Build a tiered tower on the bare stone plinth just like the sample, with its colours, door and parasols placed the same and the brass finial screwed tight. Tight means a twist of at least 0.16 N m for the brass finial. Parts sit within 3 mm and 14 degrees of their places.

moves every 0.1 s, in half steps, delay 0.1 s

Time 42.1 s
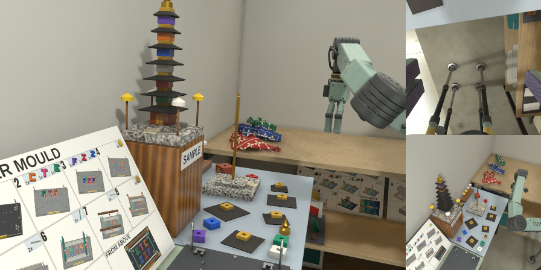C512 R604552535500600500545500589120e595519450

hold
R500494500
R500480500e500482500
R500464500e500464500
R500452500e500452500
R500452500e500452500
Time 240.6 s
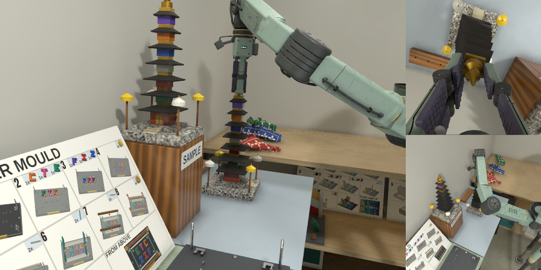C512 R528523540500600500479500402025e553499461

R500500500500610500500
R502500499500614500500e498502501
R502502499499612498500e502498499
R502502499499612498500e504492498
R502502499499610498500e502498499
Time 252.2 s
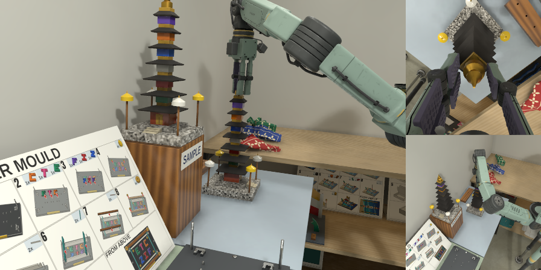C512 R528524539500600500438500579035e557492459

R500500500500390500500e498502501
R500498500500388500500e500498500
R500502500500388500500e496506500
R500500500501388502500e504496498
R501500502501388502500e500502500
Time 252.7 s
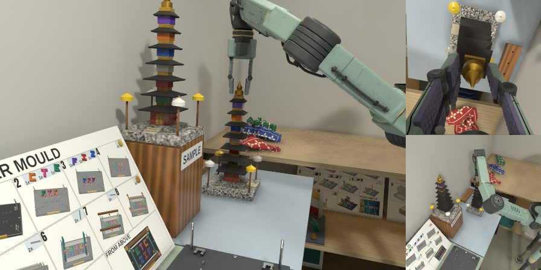C512 R528524540500600500400500490035e558492459

R500500500500388500500e500500500
R500500500500388500500e496506500
R500500500500386500500e502498499
R500500500500388500500e500502500
R500500500500388500500e502496499
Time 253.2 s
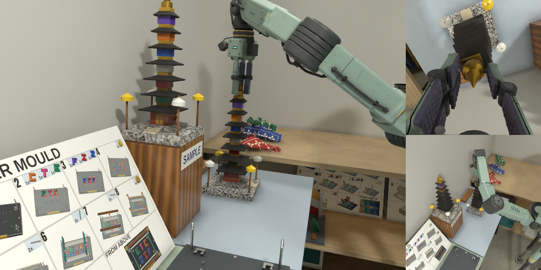C512 R528524540500600500457500410035e558492459

R500500500500390500500e499500498
R500500500500390500500e502496499
R500500500500388500500e500502500
R500500500500398500500
R500500500500418500486e498504501
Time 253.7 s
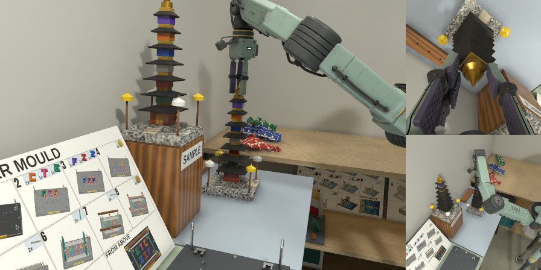C512 R528524540500600500551500414035e558491459

R502500499500448500500e492514502
R500502500500476500500
hold
hold
hold
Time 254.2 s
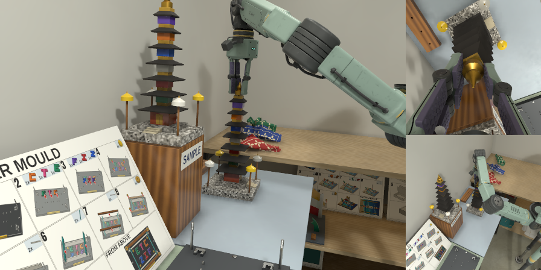C512 R528524540500600500570500429025e557493459

R500500500500500500494
R500500500500518500500
R500500500500544500500
R500500500500572500500
R500500500500594500500
R500500500500606500500
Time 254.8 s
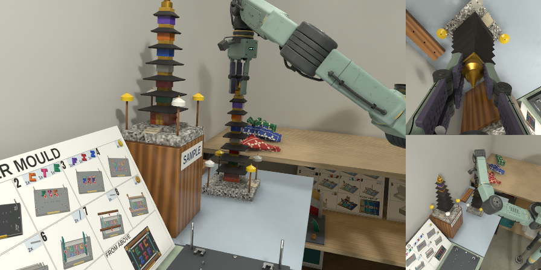C512 R528524540500600500538500408025e555497460

R500500500500610500500
R500500500500612500500e491514504
R500500500500612500500
R500500500500610500500e498502501
R500500500497610499500e503496501
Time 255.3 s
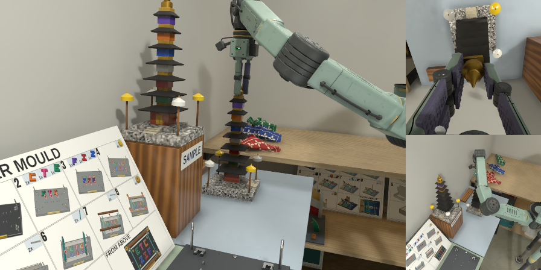C512 R528524540500600500443500418025e552501461

R500500500498612501500
R500500500500612500500e502498499
R500500500500614500500
R499500498500612500500e502494499
R499500498500610500500
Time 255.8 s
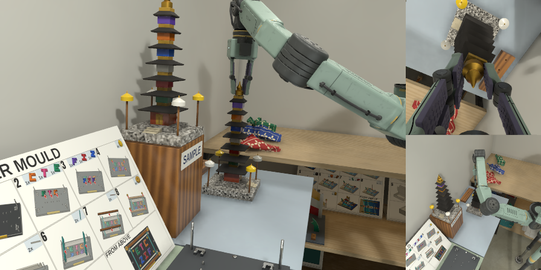C512 R528524540500600500400500505025e552501461

R500500500500612500500e502496499
R500500500500610500500e502496499
R500500500500610500500e500502500
R499500498500612500500e502498499
R499500498500610500500e502498499
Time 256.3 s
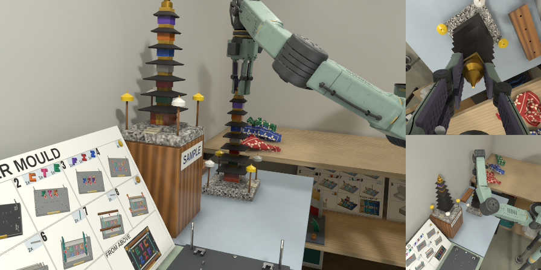C512 R528524540500600500452500588025e553501461

R499500498500612500500e503494496
R500500500500614500500
R500500500500612500500e502496499
R500500500500610500500
R499500498500600500500e495510503
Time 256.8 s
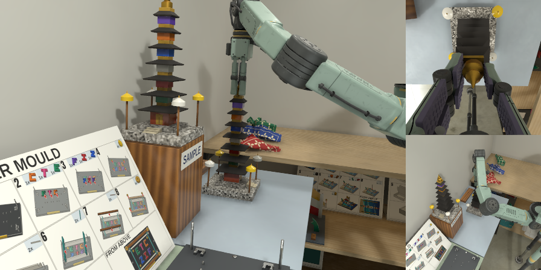C512 R528524540500600500548500588025e552501461

R499500498500584500500
R500500500500552500500
R500500500500524500500
hold
hold
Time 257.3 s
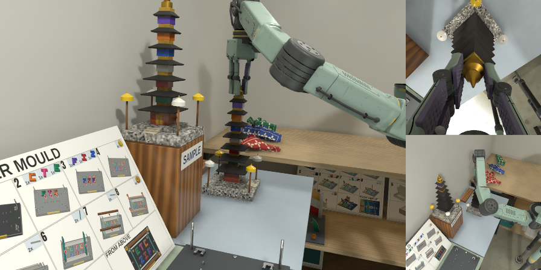C512 R528524540500600500586500552025e551503462

R499500498500500500514
R499500498500500500509
hold
hold
R501500502500494500500
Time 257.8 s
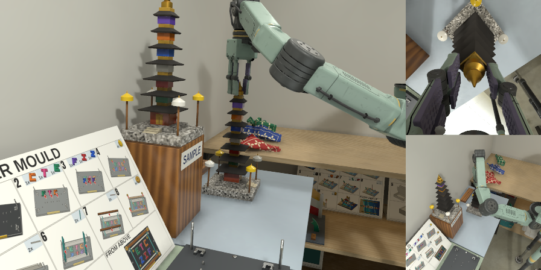C512 R528524539500600500586500552034e551503462

R501500502500470500500
R500500500500440500500
R500500500500412500500
R500500500500396500500
R500500500500386500500
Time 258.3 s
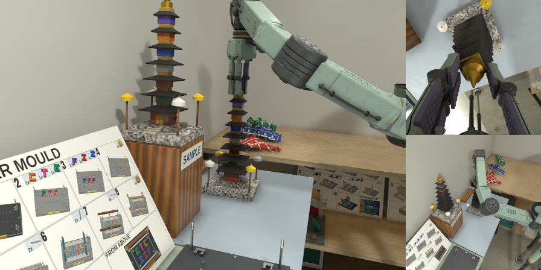C512 R528524540500600500552500586034e553499461

R500498500501382502500e522462490
R500498500501384502500
R500500500500384500500
R499500498502384499500e507490497
R500500500500384500500e497506499
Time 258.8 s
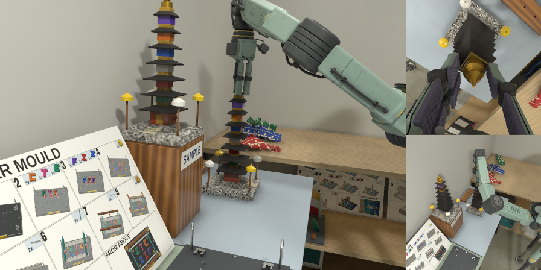C512 R528524540500600499451500587034e558492459

R500500500500386500500e498502501
R500500500501386502500e499502498
R500500500501386502500e503498496
R500500500500386500500e500500500
R500500500500386500500e503496501
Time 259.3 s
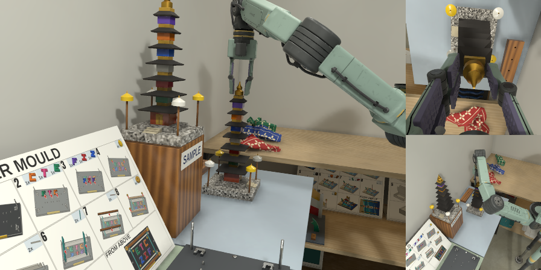C512 R528524540500600500400500501034e558492459

R500500500500386500500e498504501
R500500500500384500500e502498499
R500500500500384500500e498502501
R500500500500386500500e499502498
R500500500501386502500e497504499
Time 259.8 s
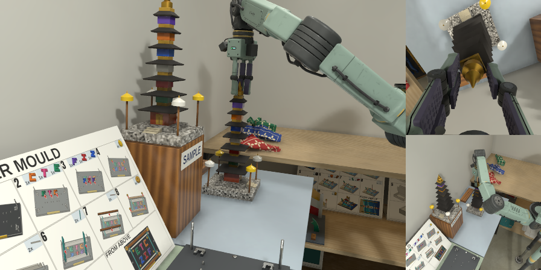C512 R528524539500600500449500414034e557492459

R500500500501384502500e502498499
R500500500500386500500e501498502
R500500500500386500500e503496501
R500500500500384500500e500498500
R500500500500382500500e496504502
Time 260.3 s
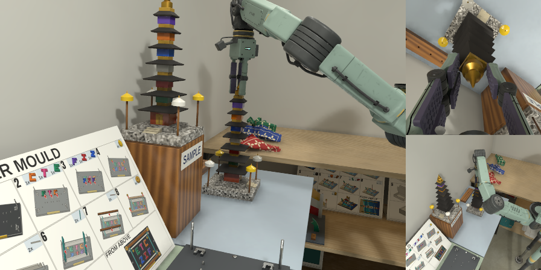C512 R528524540500600500548500412034e558492459

R500500500500388500500e498502501
R500500500500406500500
R500500500500426500482
R500498500500460500500
R500500500
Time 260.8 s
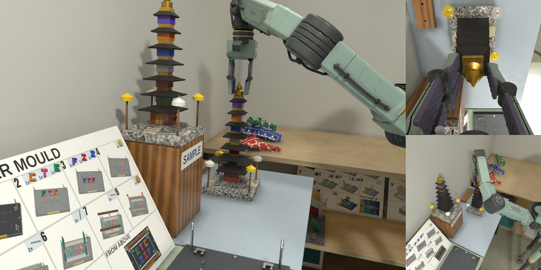C512 R528524540500600500597500477032e559489459

hold
R500500500500500500500
hold
hold
hold
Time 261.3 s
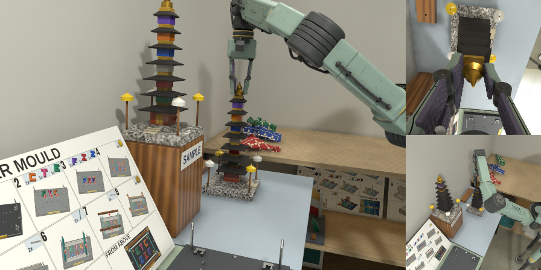C512 R528524540500600500598500479025e559489459

R500500500500506500500
R500500500500532500500
R500500500500560500500
R500500500500586500500
R500500500500606500500
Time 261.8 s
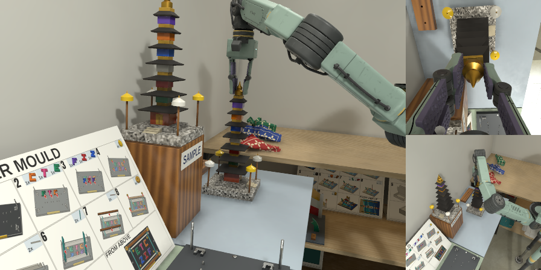C512 R528524540500600500587500451025e557492459

R500502500500614500500e477540507
R500502500500616500500
R500502500499616498500
R500502500499616498500e491516504
R500502500499614498500e496506502
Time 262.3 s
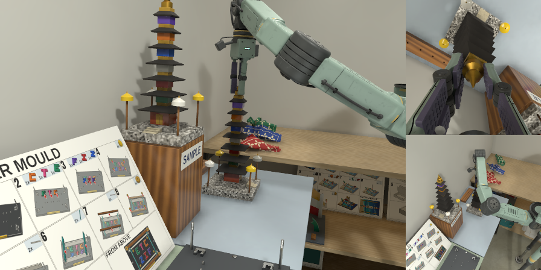C512 R528524540499600500503500400025e553500461

R500502500499616498500e502496499
R500502500499614498500e502500499
R500502500500618500500e500502500
R500502500498618501500e500502500
R500502500498616501500
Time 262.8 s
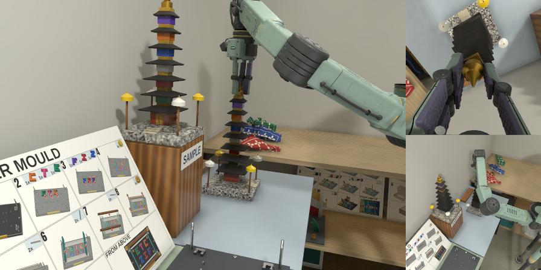C512 R528524540500600500415500448025e553500461

R499502498498616501500e500498500
R499502498498614501500
R499502498498614501500e504494498
R499502498498614501500
R499502498500612500500e504492498
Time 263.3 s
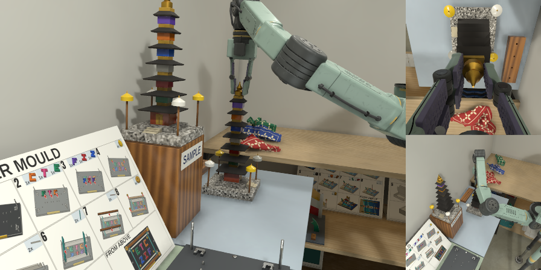C512 R528524540500600500413500549025e552501461

R499502498500602500500e503494496
R499502498498594501500
R499502498498586501500e500502500
R499502498500576500500e505492496
R499502498500570500500
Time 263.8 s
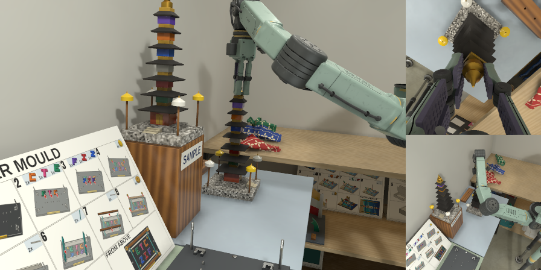C512 R528524540500600500480500598025e553500461

R499502498500562500500
R499502498500552500500e500498500
R499502498500544500500e507484497
R499502498500538500500
R499502498500534500500
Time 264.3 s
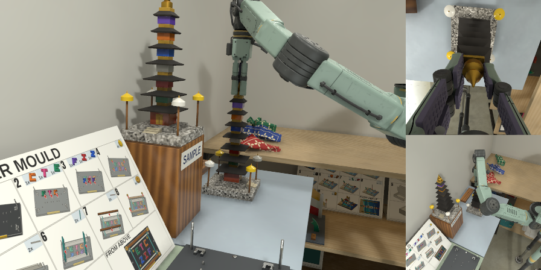C512 R528524540500600500528500596025e553500461

R500502500500526500500
hold
R500502500500506500500
hold
hold
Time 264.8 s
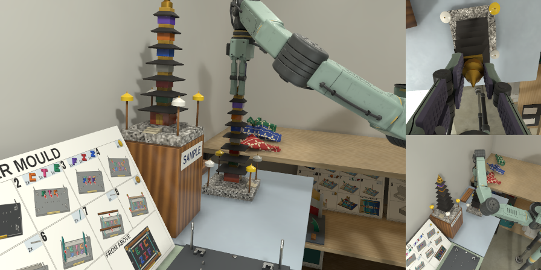C512 R528524540500600500542500591025e553501461

R499502498500502500515
R499502498500502500514
R500500500
hold
hold
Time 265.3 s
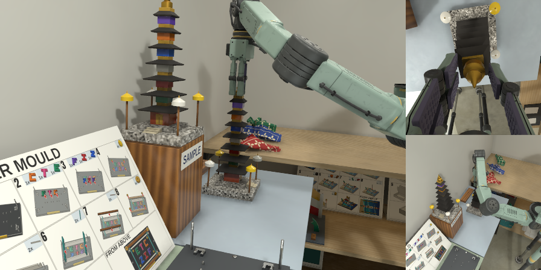C512 R528524539500600500543500590039e552501461

hold
R507488497
R520476491501500502500
R547472478504498509500
R572474464510496517540
R589482454517492527540
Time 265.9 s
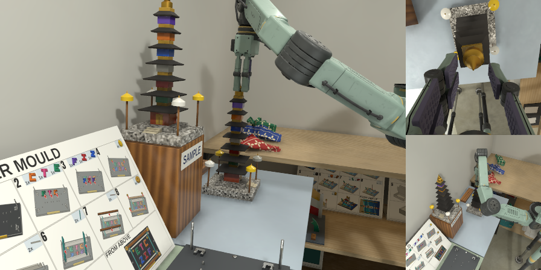C512 R535520536495600502542500591039e556498453

R600486449522490534540
R604490444522488534500
R602490443521488526500
R591484444514492516500
R573476448507496506500
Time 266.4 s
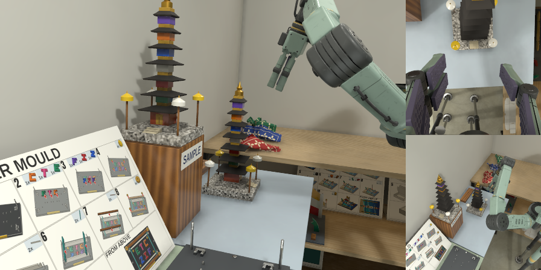C512 R560516523467593518535493594077e567498429

R552480460
R536488472
R520496486
hold
R500500500
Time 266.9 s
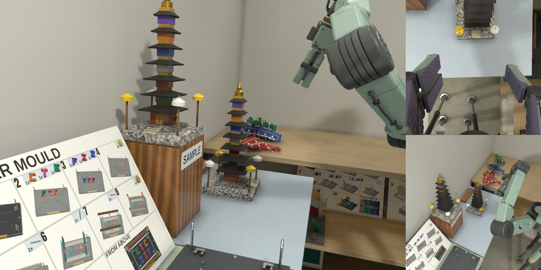C512 R571513515466592520534492594081e571498425

hold
hold
hold
hold
hold
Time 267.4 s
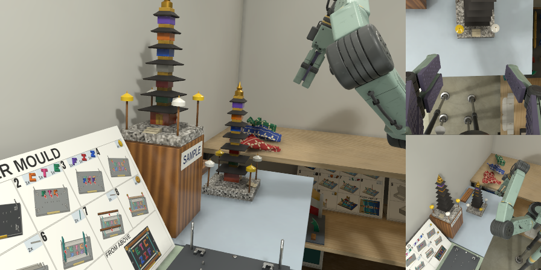C512 R571513515467592520534492594081e571498425

hold
hold
hold
hold
hold
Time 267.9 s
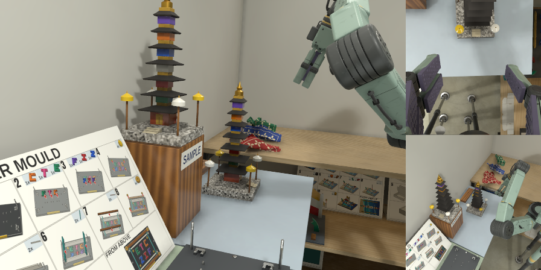C512 R571513515467592520534492594081e571498425

done
